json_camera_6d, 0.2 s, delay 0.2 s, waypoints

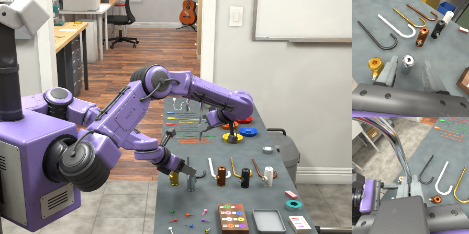R 94 37 1665, -51 36 78, 78 -20 59, 8. L 37 182 1685, 63 38 68, 63 27 -73, 50. Camera 814, 1 -94 -33
{"right": {"position": [0.094, 0.037, 1.665], "rotation": [-0.368, -0.913, 0.178, 0.779, -0.199, 0.595], "gripper": 0.008}, "left": {"position": [0.037, 0.182, 1.685], "rotation": [0.462, -0.884, 0.071, 0.625, 0.267, -0.733], "gripper": 0.050}}

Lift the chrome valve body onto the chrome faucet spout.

{"right": {"position": [0.094, 0.037, 1.665], "rotation": [-0.374, -0.911, 0.174, 0.776, -0.204, 0.597], "gripper": 0.000}, "left": {"position": [0.043, 0.195, 1.697], "rotation": [0.459, -0.885, 0.072, 0.623, 0.263, -0.737], "gripper": 0.050}}
